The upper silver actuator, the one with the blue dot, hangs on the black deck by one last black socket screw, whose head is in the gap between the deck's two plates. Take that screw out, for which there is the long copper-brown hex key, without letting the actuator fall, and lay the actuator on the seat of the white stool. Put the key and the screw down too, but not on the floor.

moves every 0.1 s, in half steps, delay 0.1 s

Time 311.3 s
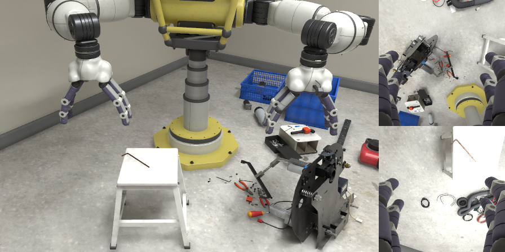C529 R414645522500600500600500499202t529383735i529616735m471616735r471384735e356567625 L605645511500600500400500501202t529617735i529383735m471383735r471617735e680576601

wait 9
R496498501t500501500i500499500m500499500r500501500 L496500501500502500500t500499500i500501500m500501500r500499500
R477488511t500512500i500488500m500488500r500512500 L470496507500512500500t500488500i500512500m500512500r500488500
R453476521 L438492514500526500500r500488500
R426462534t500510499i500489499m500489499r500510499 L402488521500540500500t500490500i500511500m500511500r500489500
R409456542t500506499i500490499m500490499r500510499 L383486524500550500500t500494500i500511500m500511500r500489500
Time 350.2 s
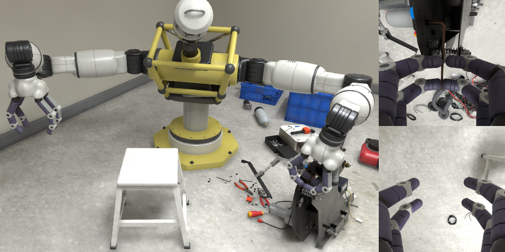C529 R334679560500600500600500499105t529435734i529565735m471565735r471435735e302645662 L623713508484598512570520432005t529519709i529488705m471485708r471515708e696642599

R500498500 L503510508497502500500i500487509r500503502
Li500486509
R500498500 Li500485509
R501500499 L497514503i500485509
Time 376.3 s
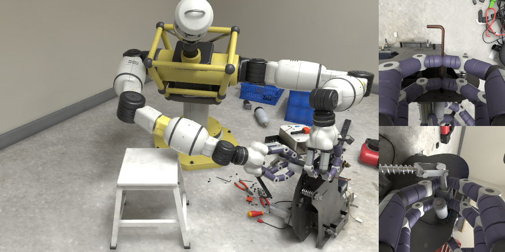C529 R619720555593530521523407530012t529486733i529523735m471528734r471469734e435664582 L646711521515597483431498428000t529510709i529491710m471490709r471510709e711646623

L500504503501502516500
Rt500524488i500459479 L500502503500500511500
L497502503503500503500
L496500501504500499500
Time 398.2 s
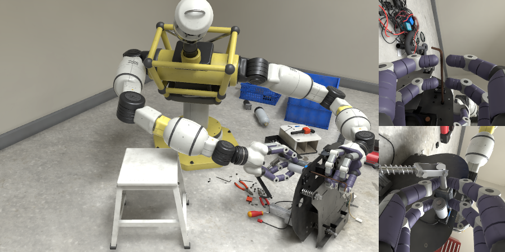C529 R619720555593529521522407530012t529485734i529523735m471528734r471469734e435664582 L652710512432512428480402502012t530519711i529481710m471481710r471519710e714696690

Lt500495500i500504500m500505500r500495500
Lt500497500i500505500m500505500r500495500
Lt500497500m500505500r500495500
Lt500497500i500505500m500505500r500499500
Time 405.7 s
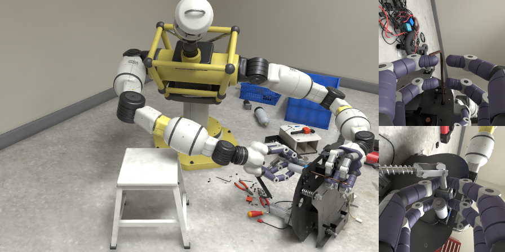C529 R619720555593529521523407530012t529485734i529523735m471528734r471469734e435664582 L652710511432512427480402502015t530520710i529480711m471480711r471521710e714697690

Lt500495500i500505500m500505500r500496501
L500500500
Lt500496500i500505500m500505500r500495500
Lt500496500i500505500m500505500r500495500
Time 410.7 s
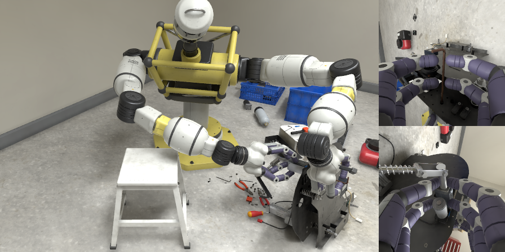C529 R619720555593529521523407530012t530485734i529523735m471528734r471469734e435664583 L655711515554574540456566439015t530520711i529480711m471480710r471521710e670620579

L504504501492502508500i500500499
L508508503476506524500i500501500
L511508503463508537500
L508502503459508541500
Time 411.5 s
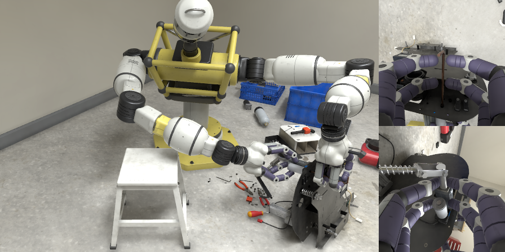C529 R619720555593529520523407530012t530485734i529523735m471528734r471469734e435664583 L655713514524597502433518428015t530521711i529480711m471480710r471520710e699627607

L503502503460508542500
R499498499 L504502504460508542500
L503500503460510542500
L503500503459510544500
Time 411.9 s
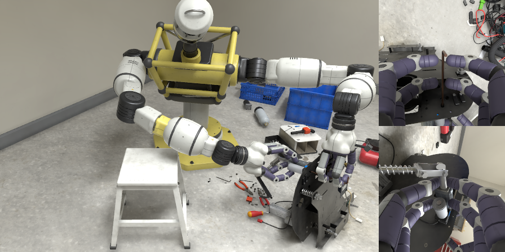C529 R619720555593529520523407530012t530485734i529523735m471528734r471469734e435664582 L654713513497597474429480432015t530521711i529480711m471480710r471520710e714641633

L503502503455510545500e538592651
L506502503453508547500
L507500504452510548500
L507500504450510549500
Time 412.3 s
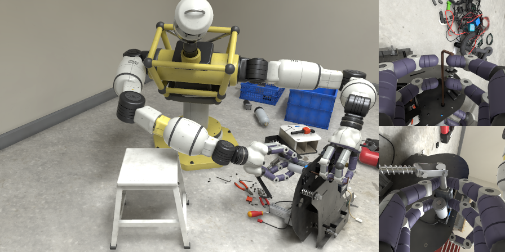C529 R619720555593530520523407530012t530485734i529523735m471528734r471469734e435664582 L653712512465577447438438452015t530521711i529480711m471480710r471520710e722661667

L507502504449510551500
L506502503453508547500
L507502501458508542500
L506502500460508540500e476596544
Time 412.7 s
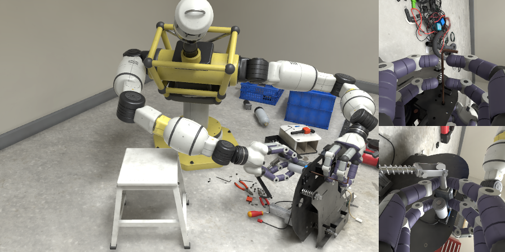C529 R619720555593530520523407530012t530485734i529523735m471528734r471469734e435664582 L652711512444547432457413476015t530521711i529480711m471479710r471520710e721673684

L506504500465506535500e473596530
L506504500467504532500e469598520
L501502499477504523500
hold
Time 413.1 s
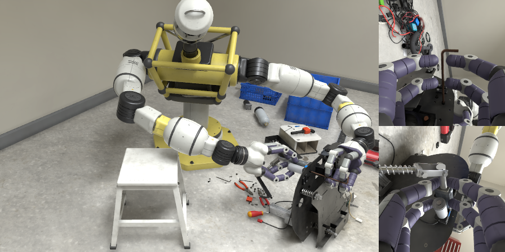C529 R619720555593530521523407530012t530485734i529523735m471528734r471468734e435664582 L653710511433514427479402501015t530521711i529480711m471479710r471520710e715695690

hold
R499500499
Lt500498500i500503500m500502500r500498500
Lt500495500i500505500m500505500r500495500
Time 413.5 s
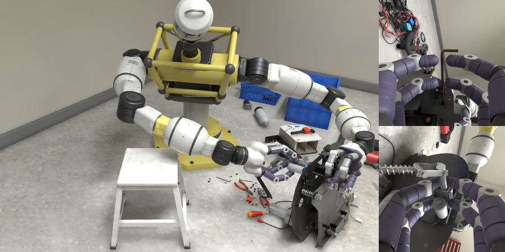C529 R619720555593529521523407530012t530485734i529523735m471528734r471469734e435664582 L652710511432513428480402502014t530520711i529481711m471480710r471520710e714696690

Li500505500
Lt500496500i500505500m500505500r500495500
Lt500496500i500505500m500505500r500495500
Lt500496500i500505500m500505500r500501500
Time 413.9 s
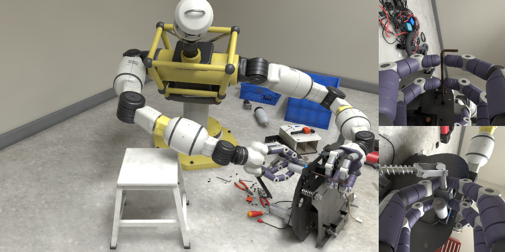C529 R619720555593529521523407530012t530485734i529523735m471528734r471469734e435664582 L652710511432513428480402502003t530515711i529486711m471485710r471515711e714696690

Lt500496500i500500499m500505500r500501500
Lt499500499i500503498m500501499r500497498
Lt499494495i500513492m500509494r500486493
Lt500493494i500516491m500512492r500484492
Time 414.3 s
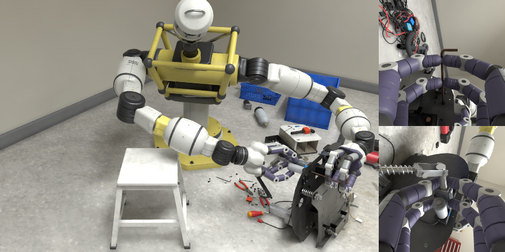C529 R619720555593529521522407530012t530485734i529523735m471528734r471469734e435664582 L652710511432513428480402502000t529512710i529488710m471489710r471515710e714696690

L500500500t500494496i500512493m500509495r500488494
Li500512493r500488494
L501498504507498493500t500493496m500510494e508474506
L501494510518494482500t500493495i500513492m500511493r500487493e520438506
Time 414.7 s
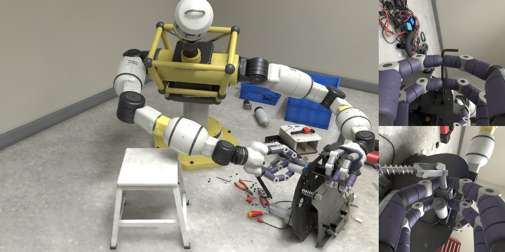C529 R619720555593529521523407530012t530485734i529523735m471528734r471469734e435664582 L652710512432513428480402501000t529512710i529489710m471491709r471513709e714696690

L499490510527494470500e528408500
L494494506531494466500t500492495i500514492m500513492r500486492e530398484
L493494504534496466500e524412468
L492496503538496465500t500491494i500515491m500514490r500485491e520420449
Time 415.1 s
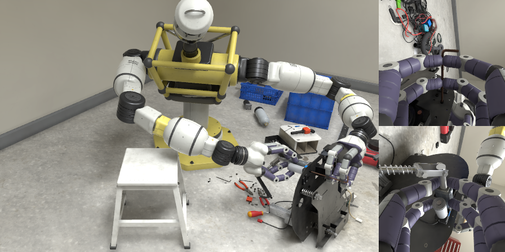C529 R619720555593529521522407530012t530485734i529523735m471528734r471469734e435665582 L653710512441538429463409482000t529512709i529490709m471490709r471512710e719681690

L492496503544494459500e517416424
L490496501548492452500t500490494i500516491m500515490r500484490e513414397
L490496501551492449500i500517490m500516489r500483490e504418368
L490498499550492451500
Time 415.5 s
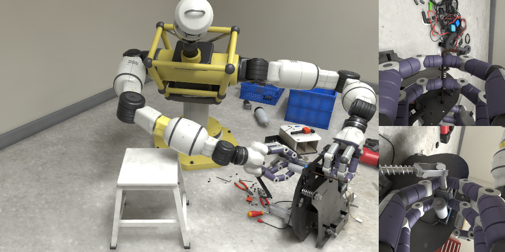C529 R619720555593529521522407530012t530485734i529523735m471528734r471469734e435665582 L654710513464575445440436452000t529511709i529490710m471490710r471513710e723661670

L490500499548492452500t500489493i500518489m500517488r500481489
L490500499548492452500
L490502499547492453500t500488492i500519488m500519487r500480488
L490502499545492455500e445424340
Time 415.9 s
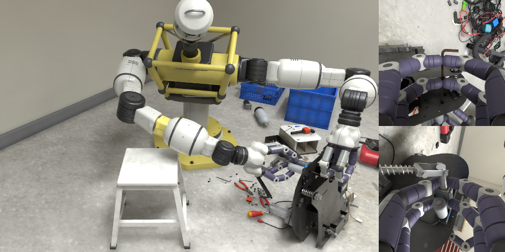C529 R619720555593529521522407530012t530485734i529523735m471528734r471469734e435665582 L654711513489594468431469434000t529511709i529490710m471490709r471512710e720651647

L492502500542492455500i500521487m500520486r500479487e434424349
L492500500544492453500
L492502500542492452500t500487491i500522486m500521485r500478486
L492504500544492453500
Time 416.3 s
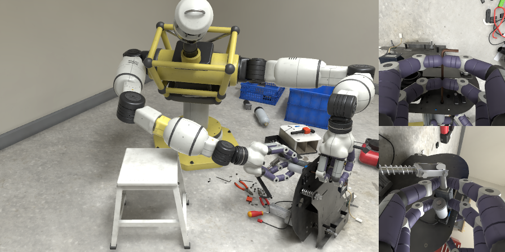C529 R619720555593529521522407530012t530485734i529523735m471528734r471469734e435665582 L655711514521598502434515427000t529511710i529490710m471490709r471512710e703634611

L492504500544492453500t500486490i500523485m500522484r500477485e388458363
L493506499545494452500
L492506500538496456500e386466391
L492504500530496465500e395452418
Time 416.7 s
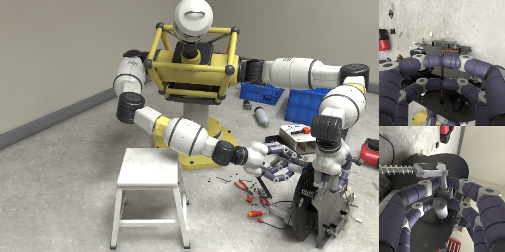C529 R619720555593529521522407530012t530485734i529523735m471528734r471469734e435665582 L655711514545583532447554434000t529512710i529490710m471490709r471512709e681627586

L494500503516498476500e431456453
hold
hold
R500498500
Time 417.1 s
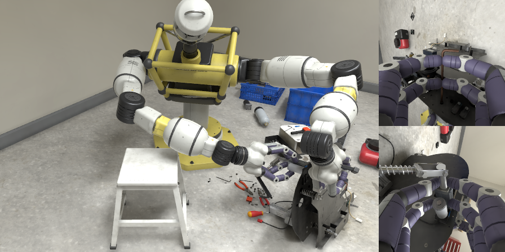C529 R619720555593529521522407530012t530485734i529523735m471528734r471469734e435665582 L655710514552576539454564438000t529512710i529490710m471490709r471512709e672622580

Lt500488492i500520488m500520487r500481488
L497504506501502496500t500495497i500509496m500509495r500491496e492490497
L497504506503500494500t500501500i500499500m500499500r500501500e486486494
L496502504503500494500t500503500i500497500m500497500r500503500
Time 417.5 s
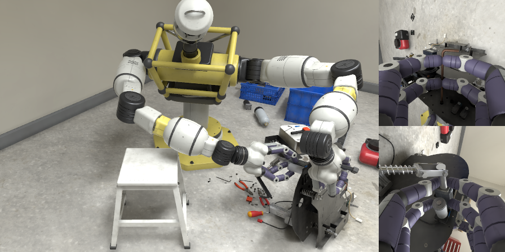C529 R619720555593530521523407530012t530485734i529523735m471528734r471468734e436664583 L655710514553575540455565438000t529512710i529490710m471490709r471512710e670620579

R499500499 Lt500505500i500495500m500495500r500505500
Lt500507500i500491500m500492500r500506500
Lm500493501r500505501
Lm500495501
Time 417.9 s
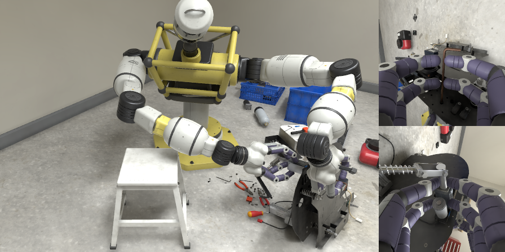C529 R619720555593529521523407530012t530485734i529523735m471528734r471468734e435664583 L655710515555574540456566439012t529519710i529482710m471482709r471518710e670620579

L501502499499502501500
L504506501486504514500t500500501
L510510504472506528500
L513506504462508538500
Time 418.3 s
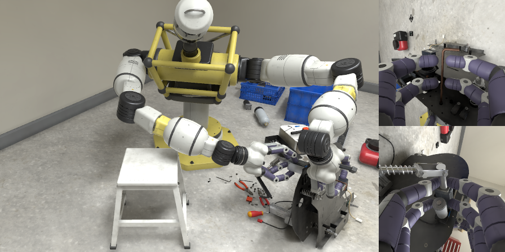C529 R619720555593529520523407530012t530485734i529523735m471528734r471468734e435664583 L656712515549581531449556435014t529520711i529480710m471480710r471520710e678620585

L507502501460508542500
R500500500 L504498501459508544500
L503498503459508544500
L506498503458508542500e599558636
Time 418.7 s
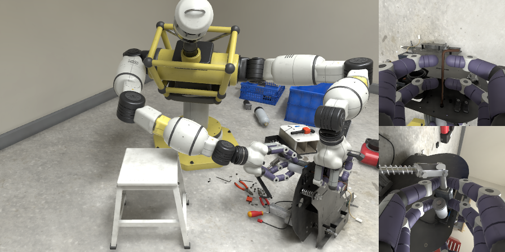C529 R619720555593529520523407530012t530485734i529523735m471528734r471469734e435664583 L655713514529595507435525428014t529520711i529480710m471480710r471520710e695625602

R499500499 L503500503460508542500
L503500503460508542500
L503500503459508544500
L503502503459510544500
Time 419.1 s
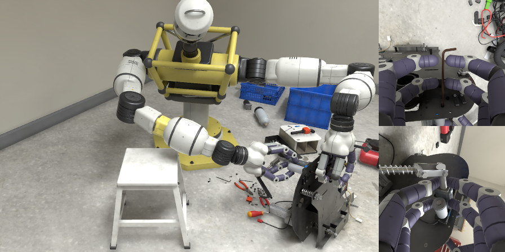C529 R619720555593529520523407530012t530485734i529523735m471528734r471469734e435664582 L655713513502598479429486430014t529520711i529480710m471480710r471520710e712638628

L503504503459510544500
Re507486499 L503502503455510545500e532586651
L504500504453510547500
L506500506449510551500
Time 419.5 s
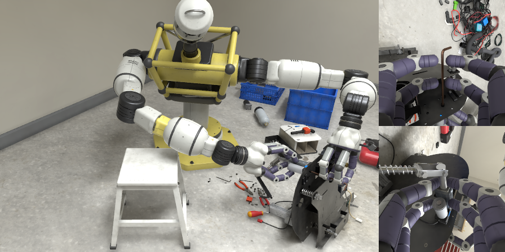C529 R619720555593529520523407530012t530485734i529523735m471528734r471469734e435664582 L653713512474585455434450444014t529520711i529480710m471480710r471520710e721655654

L510500504448510552500
L506498503450510549500e490590615
L508502503453508547500
L506502500458506542500e479594564
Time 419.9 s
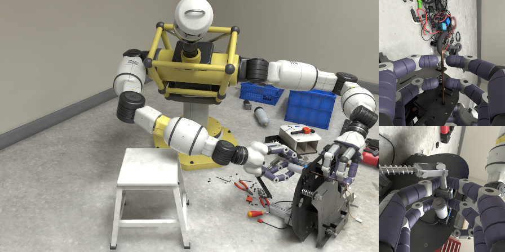C529 R619720555593530520523407530012t530485734i529523735m471528734r471469734e435664582 L652711512444548432456414475014t529520711i529480710m471480710r471520710e721675685

L506504500462506538500e476590541
L506504500465506535500e470600527
L504504499470506530500e469596511
L501502499482502518500
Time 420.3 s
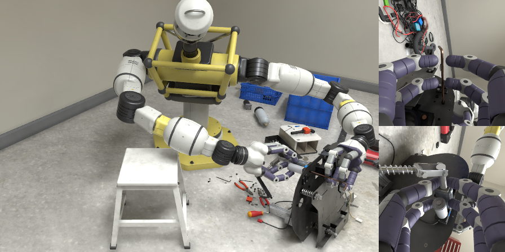C529 R619720555593530520523407530012t530485734i529523735m471528734r471469734e435664582 L653710512433517427477403499014t529520711i529480710m471480710r471520710e716693690

hold
hold
hold
Lt500495499i500504500m500504500r500495500
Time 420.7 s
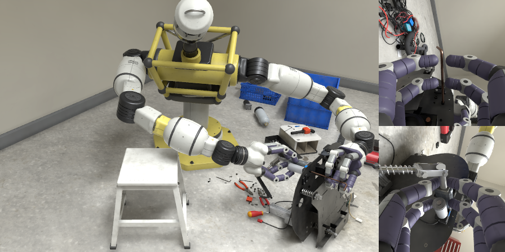C529 R619720555593529521523407530012t530485734i529523735m471528734r471469734e435664582 L652710511433512427480402502014t529520711i529480710m471480710r471520710e714696691

hold
Lt500495500i500504500m500504500r500495500
Lt500497500i500504500m500504500r500495500
L500500500t500497500i500504500m500504500r500495500
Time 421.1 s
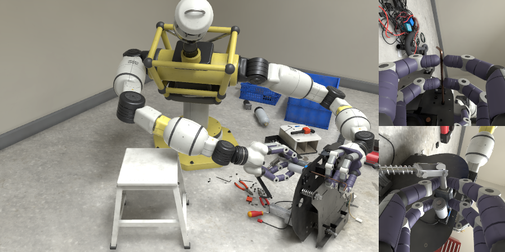C529 R619720555593529521523407530012t530485734i529523735m471528734r471469734e435664582 L652710511433512427480402502004t529514710i529484710m471484710r471515711e714696690

Lt500497500i500505500m500504500r500501500
Lt500496500i500499500m500504500r500501499
L500500500500500500500t500500499i500502498m500502499r500495497
Lt500500498i500504497m500502498r500493497
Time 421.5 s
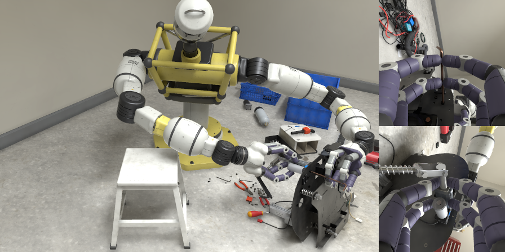C529 R619720555593529521522407530012t530485734i529523735m471528734r471469734e435664582 L652710511433512427480402502000t529510710i529486711m471489710r471515711e714696691

Lt500499499i500506498m500503498r500493498
hold
Li500505498m500504499r500493498
L500500503508498492500t500498499i500506497m500504498r500492497e510472504
L500494508520496480500t500497498m500505497e521436504
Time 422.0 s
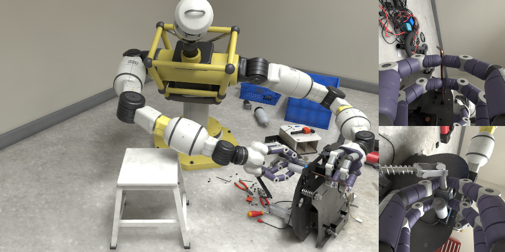C529 R619720555593529521523407530012t530485734i529523735m471528734r471469734e435664582 L653710512432513427480402501000t529511710i529487711m471489710r471513710e715695691

L499490510527494470500i500507496m500505497r500491496e530404499
L496492507531494466500i500507496m500507496r500491496e528402483
L493496504534494466500t500496498i500508496m500508495r500491495e523414466
L493496501537494463500t500496497r500490494e518422448
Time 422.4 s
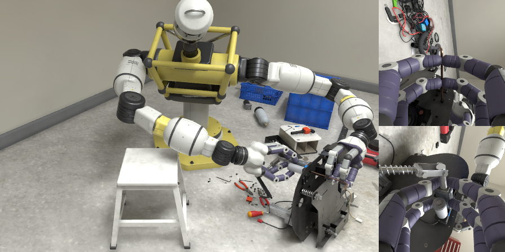C529 R619720555593529521522407530012t530485734i529523735m471528734r471469734e435665582 L653710513440538429463409482000t529511710i529488710m471489710r471512711e720677688

L490496501542492458500t500495497i500509495m500509494r500489494
L492498500547492453500
L490498499550492451500t500494496i500510494m500511493r500488493
L490500499550490451500
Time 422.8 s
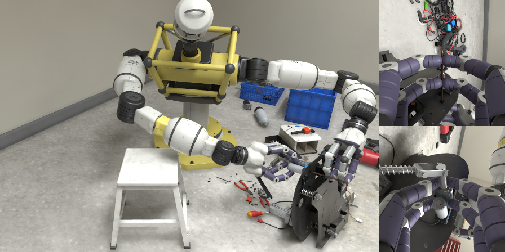C529 R619720555593529521522407530012t530485734i529523735m471528734r471469734e435665583 L654710513460571443443432455000t529511710i529488710m471489710r471512711e723660669

L492500500547490451500i500512494m500512493r500487493
L490500499545492452500t500493496i500512493m500513492r500486492
L492502497545492452500
Re506484497 L492502497545492452500t500492495i500513492m500514491r500485491e442426337
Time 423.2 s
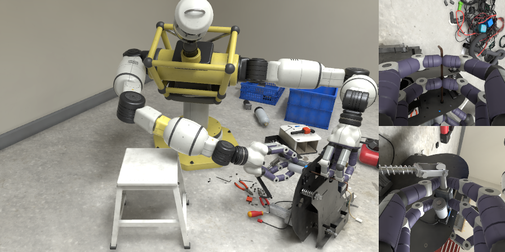C529 R619720555593529521522407530012t530485734i529523735m471528734r471469734e435664583 L654711513485592464432464436000t529511710i529488710m471489710r471512710e720650648

L493502499544492453500e431424343
L493502499542492455500t500491494i500515491m500515490r500484491
L493502499541494453500
L493502499542494452500i500516491m500517490r500482490
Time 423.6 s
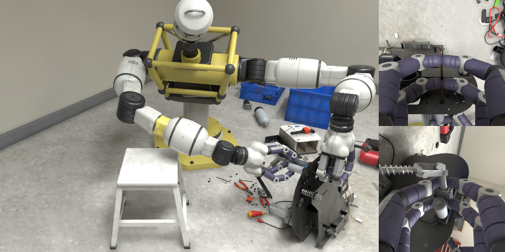C529 R619720555593529521522407530012t530485734i529523735m471528734r471469734e435664582 L655711514516599498433509427000t529511710i529488710m471489710r471512710e703634611

L493504499544492451500t500490494i500517490m500517489e386456360
L493506499545492452500t500490493m500518488r500481489
L492506500540496458500t500489493i500518489r500480489e386466391
L493506501530498465500t500489492i500518488m500519487r500480488e398450421
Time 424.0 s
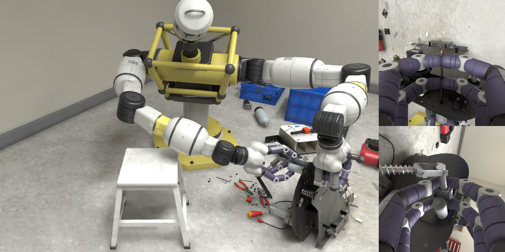C529 R619720555593529521522407530012t530485734i529523735m471528734r471469734e435664582 L655711514540588525444545431000t529511710i529489710m471489710r471512710e686628591

L496500504516500476500t500488492i500519487m500519488r500479488
L497498506504502487500
Lt500487491i500521486m500520487r500478486
hold
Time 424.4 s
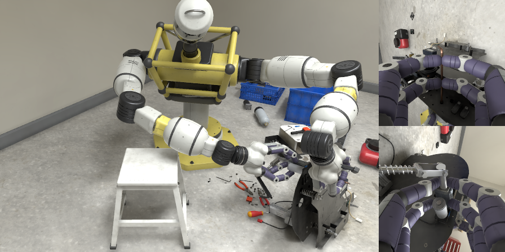C529 R619720555593529521522407530012t530485734i529523735m471528734r471469734e435664582 L655710514552576539455564437000t529511710i529489710m471489710r471511710e672622579

Lt500488492i500519488m500519489r500480488e501490504
L499502504501504499500t500495497i500508496m500508496r500491496
L499502504503502494500t500501500i500499500m500499500r500501500e486490491
L499504504503502494500t500503500i500497500m500497500r500502500e487490493
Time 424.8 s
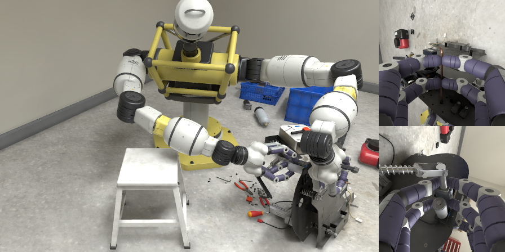C529 R619720555593529521523407530012t530485734i529523735m471528734r471468734e435664583 L655710514553575539455564438000t529511710i529489711m471489710r471511710e671621579

Lt500505500i500495500m500495500r500505500e493494496
Lt500508500i500492500m500491501r500508501
Lm500493501r500508501
Lr500505500
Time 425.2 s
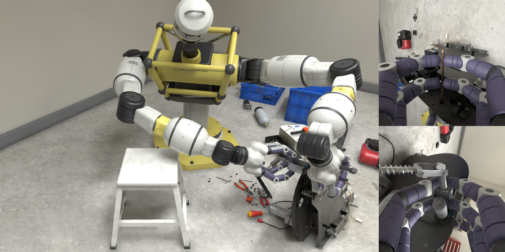C529 R619720555593529521522407530012t530485734i529523735m471528734r471469734e435664582 L655710515555574540456566439007t529516710i529484711m471484710r471516710e670620579

L500502500499502501500m500499500r500501500
L504506501486504514500
L508510503472506528500
L511506503462508538500
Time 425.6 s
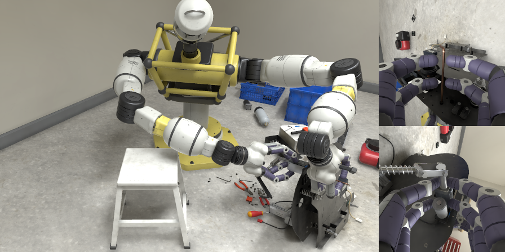C529 R619720555593529520522407530012t530485734i529523735m471528734r471469734e435664582 L655711515551579534451560436015t529520710i529480711m471480711r471520710e678620585

L507504501459508541500
R500498500 L506500503459508544500
L506500503459508544500
L506500503460508542500e597552634
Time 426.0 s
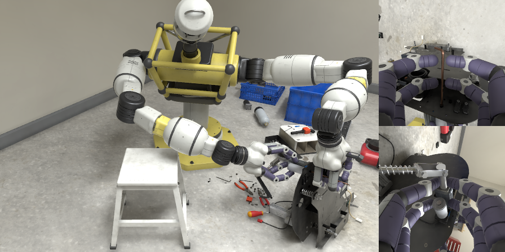C529 R619720555593529520523407530012t530485734i529523735m471528734r471468734e435664582 L655713514529595507435525428015t529520710i529480711m471480711r471520710e700628608

R499500499 L503500503460508542500
L501500501460508542500
L504504504460508542500
L503504503459510544500
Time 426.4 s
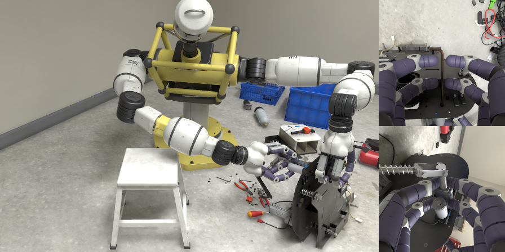C529 R619720555593529520523407530012t530485734i529523735m471528734r471469734e435664582 L654713513505598482430491430015t529520710i529480711m471480711r471520710e712637628

L503502503456510544500
L504502504456510544500e534586650
L504502504455510545500
L507500504450510549500
